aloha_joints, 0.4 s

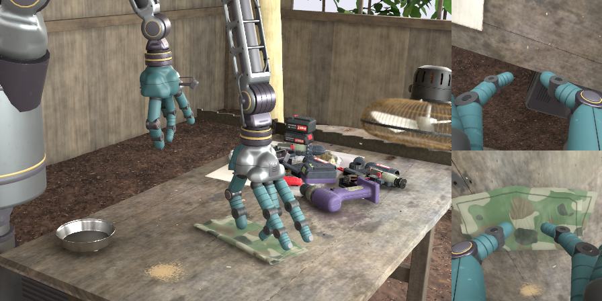R joints 40 54 -33 102 57 18 -3, 307 -723 39, 0 -1 -100, -30 -95 1, 59, tips 0 -45 232, 37 164 207, 0 42 234, -37 164 207. L joints -48 68 -6 103 -21 21 83, 467 -294 175, 4 -5 -100, -95 -31 -2, 56, tips 0 43 232, 37 -164 207, 0 -41 234, -37 -164 207. Torso joints 135. Camera -1033 -1492 718, 80 52 -29, 55 -84 2
[-0.844, 1.185, -0.110, 1.790, -0.363, 0.375, 1.451, 0.28, 0.000, 0.043, 0.232, 0.037, -0.164, 0.207, 0.000, -0.041, 0.234, -0.037, -0.164, 0.207, 0.705, 0.936, -0.579, 1.783, 0.990, 0.320, -0.049, 0.29, 0.000, -0.045, 0.232, 0.037, 0.164, 0.207, 0.000, 0.042, 0.234, -0.037, 0.164, 0.207, 0.135]

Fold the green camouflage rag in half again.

[-0.844, 1.185, -0.110, 1.790, -0.363, 0.375, 1.451, 0.28, 0.000, 0.043, 0.232, 0.037, -0.163, 0.208, 0.000, -0.041, 0.234, -0.037, -0.164, 0.206, 0.715, 0.952, -0.569, 1.770, 0.996, 0.316, -0.047, 0.29, 0.000, -0.045, 0.231, 0.037, 0.164, 0.207, 0.000, 0.042, 0.234, -0.037, 0.164, 0.207, 0.135]
